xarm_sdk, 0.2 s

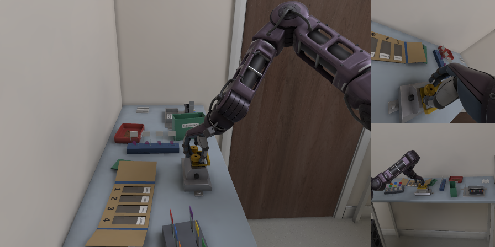R 429 -358 89, 0 0 -100, 68 -74 0, 31, tips 12 17 104, 21 61 106, 5 61 105, -8 33 50, -18 33 46. Base. Camera 518 272 476, -8 -91 -41, -100 8 3
arm.set_servo_cartesian([429.3, -358.1, 89.2, -179.9, 0.2, 42.5])
arm.set_gripper_position(330)
arm.move_thumb(11.8, 17.1, 104.2)
arm.move_index(20.5, 61.4, 105.6)
arm.move_middle(5.0, 60.5, 105.0)
arm.move_ring(-7.9, 33.3, 50.4)
arm.move_little(-18.3, 33.2, 46.1)
base.move(0.0, 0.0, 0.0)

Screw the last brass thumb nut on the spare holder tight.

arm.set_servo_cartesian([430.1, -357.0, 89.1, -179.8, 0.1, 76.0])
arm.set_gripper_position(331)
arm.move_thumb(12.3, 17.6, 104.2)
arm.move_index(20.5, 62.1, 105.7)
arm.move_middle(4.9, 61.3, 105.1)
arm.move_ring(-8.0, 33.8, 53.1)
arm.move_little(-18.3, 33.3, 48.5)
base.move(0.0, -0.1, 0.0)
